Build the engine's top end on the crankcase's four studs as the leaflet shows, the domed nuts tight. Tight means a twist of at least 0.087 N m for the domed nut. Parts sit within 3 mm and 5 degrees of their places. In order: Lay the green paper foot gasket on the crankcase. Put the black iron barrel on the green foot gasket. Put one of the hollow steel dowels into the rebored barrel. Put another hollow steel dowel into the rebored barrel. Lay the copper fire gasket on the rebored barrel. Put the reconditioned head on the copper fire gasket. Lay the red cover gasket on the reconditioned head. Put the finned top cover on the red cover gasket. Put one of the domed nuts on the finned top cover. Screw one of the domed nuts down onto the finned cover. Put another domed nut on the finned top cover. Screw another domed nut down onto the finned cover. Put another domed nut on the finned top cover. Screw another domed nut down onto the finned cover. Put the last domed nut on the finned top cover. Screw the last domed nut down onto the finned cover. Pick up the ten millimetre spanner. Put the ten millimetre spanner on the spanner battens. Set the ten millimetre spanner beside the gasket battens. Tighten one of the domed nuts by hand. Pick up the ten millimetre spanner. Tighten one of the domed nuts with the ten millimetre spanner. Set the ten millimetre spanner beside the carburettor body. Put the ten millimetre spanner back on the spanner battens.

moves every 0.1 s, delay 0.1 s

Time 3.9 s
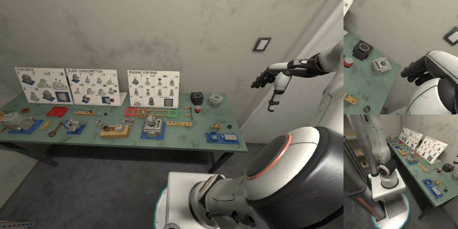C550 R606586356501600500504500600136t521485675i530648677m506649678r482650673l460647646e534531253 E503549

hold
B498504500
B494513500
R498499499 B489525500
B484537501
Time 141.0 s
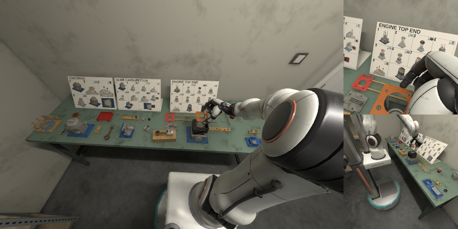C550 R553645374450586503505499600054t522515677i521616678m509562597r485558586l469557578e546531268 E503549

hold
R500499499
hold
R500500499
R500502500
R500502500
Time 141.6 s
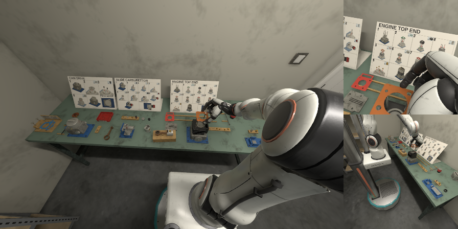C550 R553645374450586503505499600054t522515677i521616678m509562597r485558586l469557578e546531268 E503549

R500502500
R500502499
R500503499
R500503499
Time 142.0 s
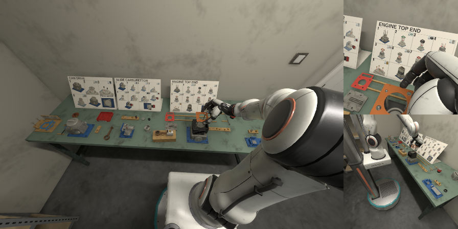C550 R553646374450586503504499600054t522515677i521616678m509562597r485558586l469557578e547531268 E503549

R500503500
R500502500
hold
hold
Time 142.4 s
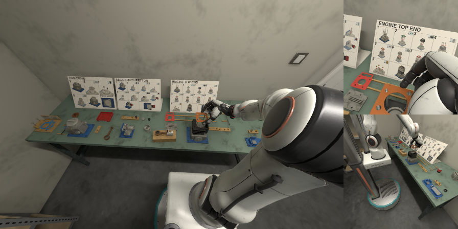C550 R553648374450586503504499600054t522515677i521616678m509562597r485558586l469557578e547531269 E503549

hold
R500506499
R500514499
R500518499
R500518499
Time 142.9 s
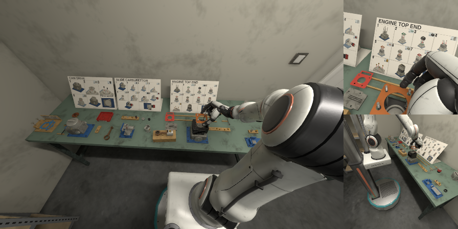C550 R553652374450586503504499600054t522515677i521616678m509562597r485558586l469557578e548531271 E503549

R500518499
R500518499
R500517500
R500515499
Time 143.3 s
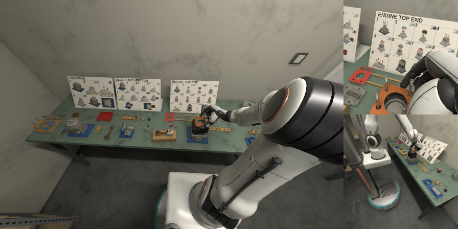C550 R553660374450586503504499600054t522515677i521616678m509562597r485558586l469557578e552533277 E503549

R500512499
R500508499
R500507499
R500506499
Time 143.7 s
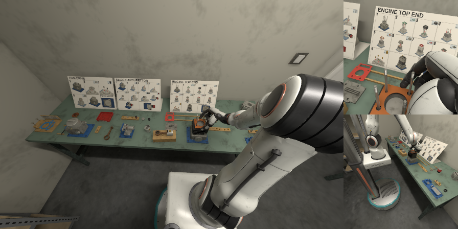C550 R553665374450586503504499600054t522515677i521616678m509562597r485558586l469557578e554534281 E503549

hold
R500501499500501499500
hold
hold
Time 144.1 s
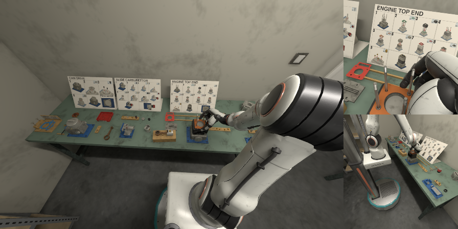C550 R553666374450587503505499600054t522515677i521616678m509562597r485558586l469557578e555534282 E503549

hold
Rt500503500i501497500
Rt500501500i500499500
Rt500499500i500501500
Rt500498500i500501500
R500499500t500498500i500502500
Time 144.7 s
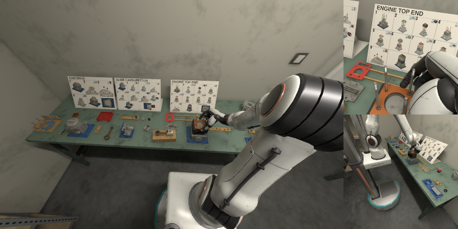C550 R553666374450587503505499600054t522514677i521617678m509562597r485558586l469557578e554534282 E503549

Rt500497500i500503500
Rt500494500i500507500m500500503r500500502l500499502
Rt500495500m500499505r500500503l501499503
Rm500499506l501498504
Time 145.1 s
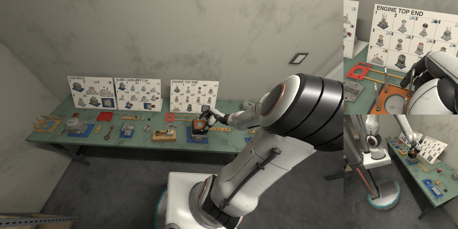C550 R553666374450587503505499600060t521511677i521621678m509562597r486558587l469557579e554534282 E503549

Rm500500505r500500503l501499503
Rr500500503l501500503
Rm500500502r500500503
Rr500500503
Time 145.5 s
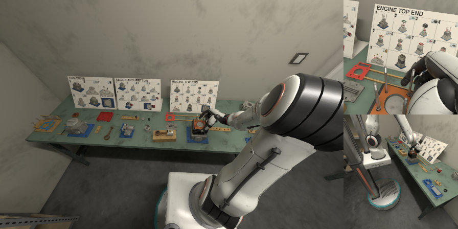C550 R553666374450587503505499600064t521508677i521625678m509562604r486558591l469555583e554534282 E503549

Rl500500501
R500498499
R500490499
R500480499
R500469500
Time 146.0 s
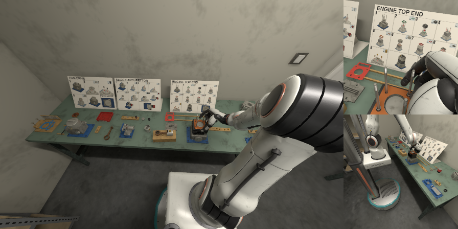C550 R553665374450587503505499600064t521507677i521625678m509561605r486558594l469556585e554534280 E503549

R500462500
R500459500
R500461500500499501500
R500468500
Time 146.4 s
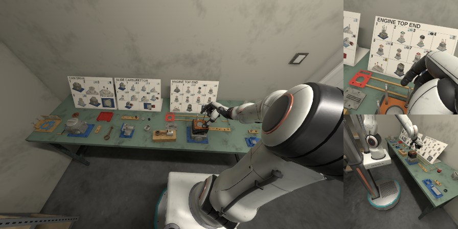C550 R553650374451587504506499600064t521507677i521625678m509561605r486558594l469556585e547531270 E503549

R500477500
R500488500
hold
hold
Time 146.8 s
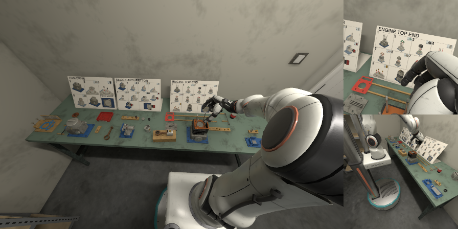C550 R553639374450587504505499600064t521507677i521625678m509561605r486558594l469556585e544530264 E503549

hold
hold
Ri500502500m499500501
Rt500495501i502508501m499502517r500500504l501499501
Rt500486500i505511501m497519547r499501534l502495518
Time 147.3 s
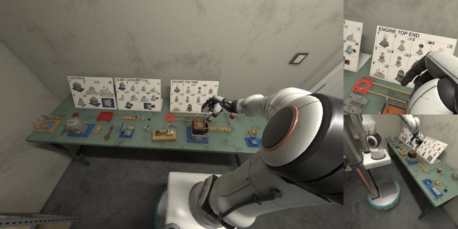C550 R553640374450586503505499600065t521507677i521625678m509561605r486558594l469556585e544531265 E503549

Rt500482500i507518500m497561567r496537571l499513553
Rt500483498i506512499m498580553r495573573l491556567
Rt500490498i504509498m500566524r498589542l487587544
Ri502504499r500552510l492572511
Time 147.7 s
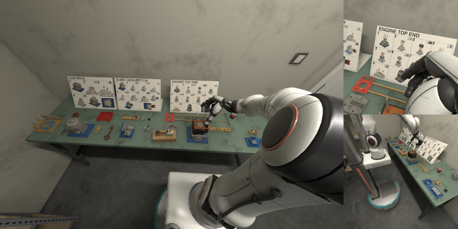C550 R553640374450586503505499600119t521489677i528644678m505614675r482588664l469567639e544531265 E503549

Rm500512500r501522498l498537493
Rr500509498l501515493
Rl500509495
hold
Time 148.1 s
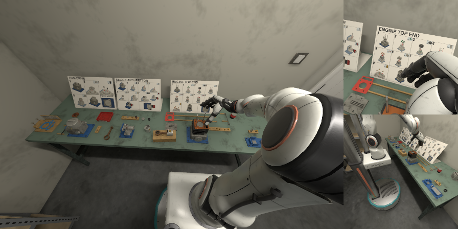C550 R553640374450586503505499600136t521485675i530647678m506648678r482645673l460642649e544531265 E503549

hold
Rl501500500
Rl501499501
hold
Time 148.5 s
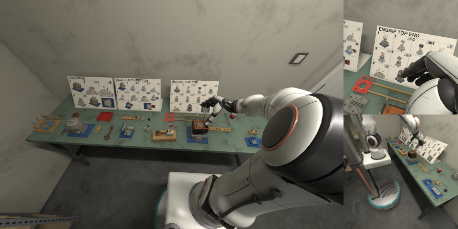C550 R553640374450586503505499600136t521485675i530647677m506649678r482650672l460647646e544531265 E503549

Rl499501500
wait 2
Rl500501499
R502500500500499499500
R511504504500496498500
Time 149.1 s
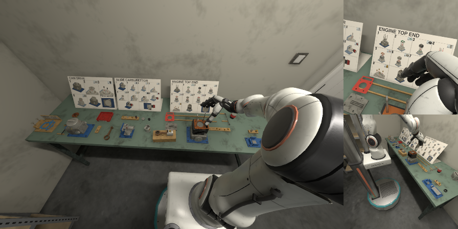C550 R553640374450586503505499600136t521485675i530647677m506649678r482650672l460646647e544531265 E503549

R522508508500493496500
R533513512500489494500
R541517515500486493500
R546519516501484492500
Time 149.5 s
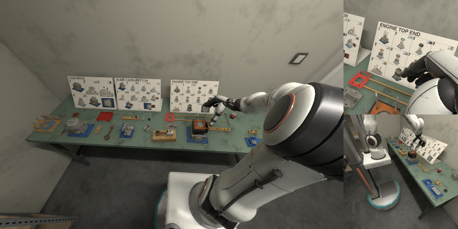C550 R562643377455589498494499600136t521485675i530647677m506649678r482650672l461642648e550532273 E503549

R547519516502484491500
R546519516502484491500
R546520515503484491500
R546520515504485491500
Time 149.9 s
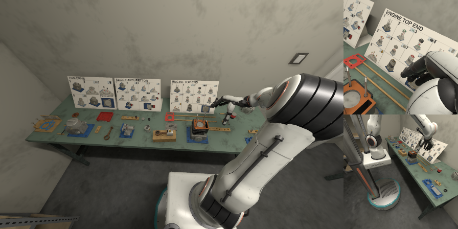C550 R583652384468594490469500595136t521485675i530647677m506649678r482650672l461642648e565540290 E503549

R546519515504485491500
R546519515505484492500
R547519514505484492500
R547520514506484492500
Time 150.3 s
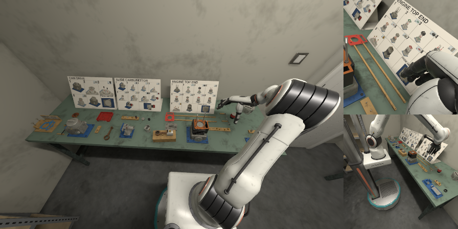C550 R604661391482598489447499585136t521485675i530647677m506649678r482650672l461642648e578551303 E503549

R546519514506484492500
R544519513506485493500
R541517512506486494500
R532513508505489495500
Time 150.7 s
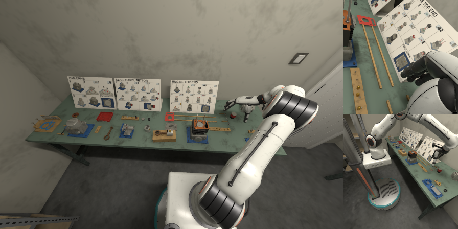C550 R624670398494600495428499569136t521485675i530647677m506649678r482650672l461642648e591568312 E503549

R521509505504493496500
R509504503
hold
R499498499500500499500
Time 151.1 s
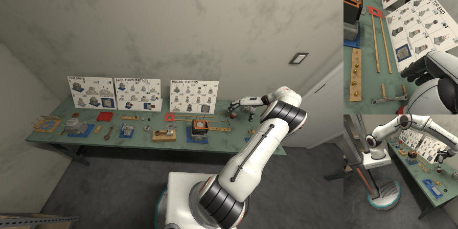C550 R635675401499600500420499560136t521485675i530647677m506649678r482650672l461642648e597580315 E503549

hold
hold
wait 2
R498498500
hold
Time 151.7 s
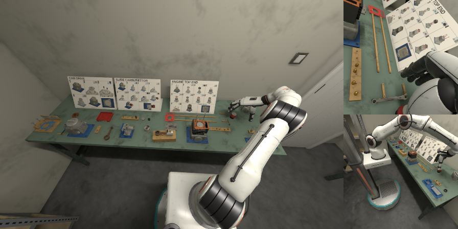C550 R635674401500600500420500560136t521485675i530647677m506649678r482650672l461642648e596579315 E503549

R498498499
hold
hold
hold
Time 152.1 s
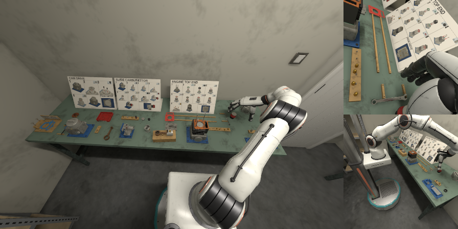C550 R635674401500600500420500560136t521485675i530647677m506649678r482650672l461642648e596579315 E503549

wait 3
B502497500
B509490500
B518479500
B526469500
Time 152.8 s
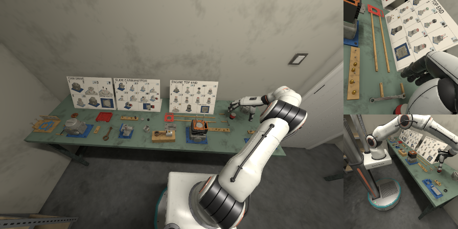C550 R635674402500600500420500560136t521485675i530647677m506649678r482650672l461642648e596579315 E503549

B532462500
B536457500
B539454500
B540452500
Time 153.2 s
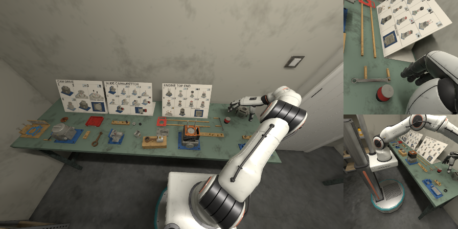C550 R635674401500600500420500560136t521485675i530647677m506649678r482650672l461642648e594579313 E503549

B539455500
B535459500
B529466500
B522474500
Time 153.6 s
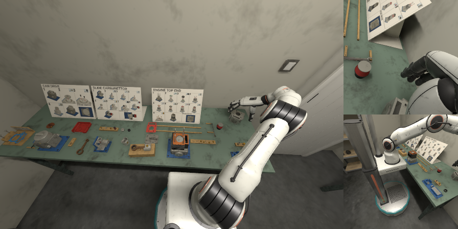C550 R635674401500600500420500560136t521485675i530647677m506649678r482650672l461642648e594579313 E503549

B513484500
hold
hold
hold
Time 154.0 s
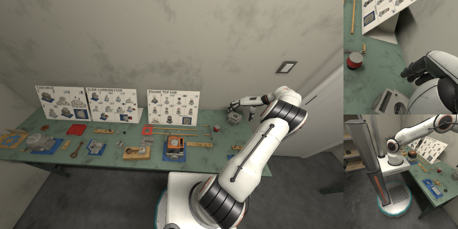C550 R634674401500600500420500560136t521485675i530647677m506649678r482650672l461642648e596578315 E503549

hold
R500500500
hold
hold
hold
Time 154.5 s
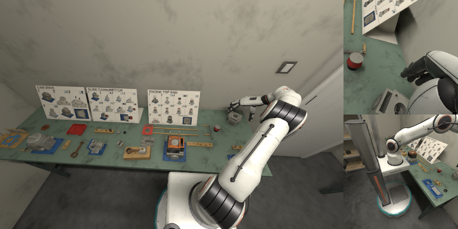C550 R635674401500600500420500560136t521485675i530647677m506649678r482650672l461642648e596579315 E503549

hold
R500503505
R501508512
R501513519
R502514522
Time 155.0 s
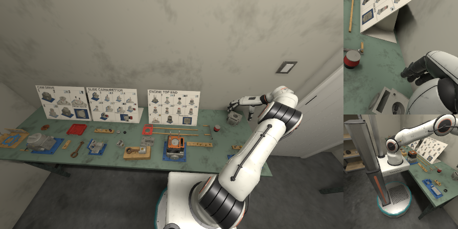C550 R635677405500600500420500560136t521485675i530647677m506649678r482650672l461642648e597582317 E503549

R502513519
R502509514
R500504507
hold
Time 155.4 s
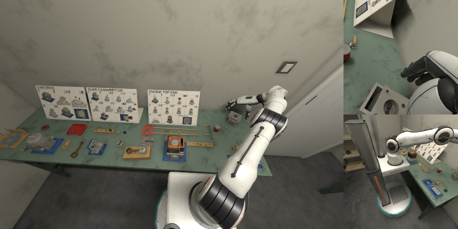C550 R636682412499600499420500560136t521485675i530647677m506649678r482650672l461642648e599596322 E503549

hold
hold
hold
hold
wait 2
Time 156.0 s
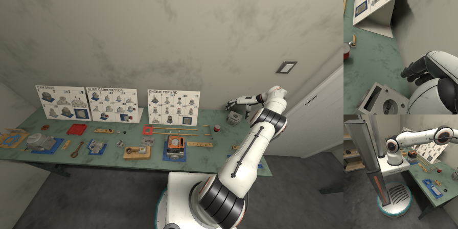C550 R636682413500600500420500560136t521485675i530647677m506649678r482650672l461642648e599596322 E503549

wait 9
R501509498
R503519496501501500500
R502523496
R501518497
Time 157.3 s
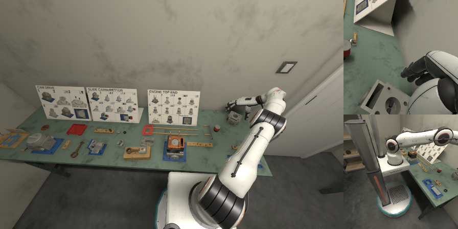C550 R637686412500600500420500560136t521485675i530647677m506649678r482650672l461642648e599598322 E503549

R500515499
R499513499
R499507499
hold
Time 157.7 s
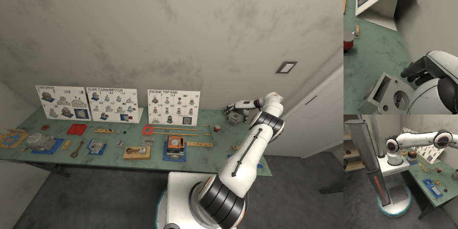C550 R637694412499600500420499561136t521485675i530647677m506649678r482650672l461642648e600602322 E503549

hold
R499499499
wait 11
Rt500507502i500498501m500499500r500498500l499497502
Rt500510502i500495501m500495500r500494500l499494503
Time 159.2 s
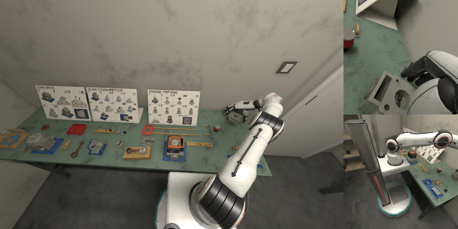C550 R637694412500600501420499561136t521485675i530647677m506649678r482650672l461642648e600602322 E503549

Rt500509501
Rt500505500i500495500r500494500
Rt500503500i500496500m500496500r500494500
Rt500504500m500496500r500494500
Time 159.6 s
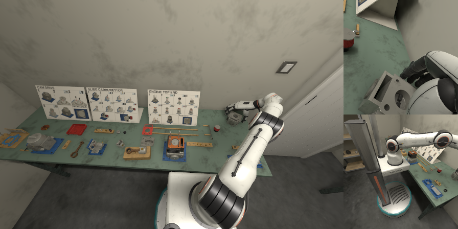C550 R637694412500600501420499561126t522495677i530640678m506644678r482642672l460637651e600602322 E503549

Rt500505500i500496500m500496500r500494500l500504498
Rm500496500r500494500
Rt500501500i500497500m500496500r500494500l500504498
Rt500499500i500497500m500496500r500494500l500505498
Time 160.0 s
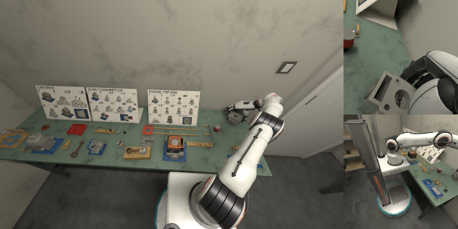C550 R637694412500600501420499560117t522499677i530636678m506639678r482635672l460640649e600602322 E503549

Ri500497500m500496500r500494500l500505498
Ri500497500m500496500r500494500
Ri500502500m500496500r500494500
Rm500495500r500494500l500502499
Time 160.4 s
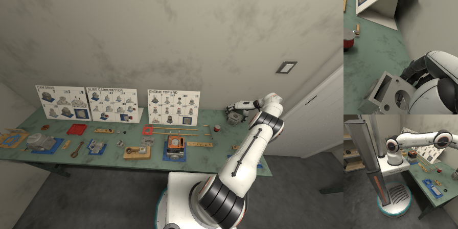C550 R637694412500600501420499561115t522498677i530633678m506634678r482627672l460645647e600602322 E503549

Rr500494500l500502499
Rt500510501i500495500m500498500r500504500
Rt500523502i500488501m500496500
Rt501534500i500483501m500492499l500499501
Ri500484501m500491499
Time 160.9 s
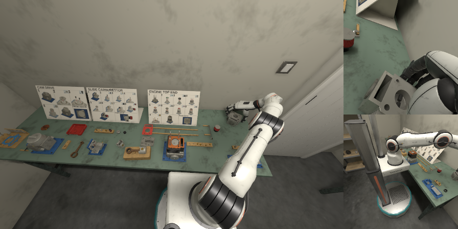C550 R637694412500600501420500560111t522501677i530633678m506633678r482628672l460647646e600602322 E503549

Ri499483501m500489499r500498500
Rr500497500
hold
Rt501531500r500501500
hold
R499497500
R499495500
R498493499r500499500
R498491499
